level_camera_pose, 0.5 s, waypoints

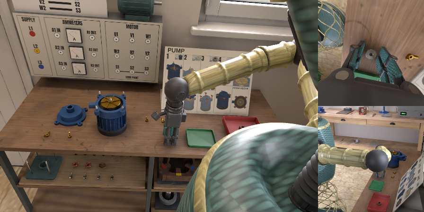R 95 675 665, 0 100 0, -3 0 100, 42. Base. Camera 693, 5 62 79, 100 -7 0
R524669416500600500497500600042 B500500500

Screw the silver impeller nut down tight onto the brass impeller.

R524667416500600500497500600001
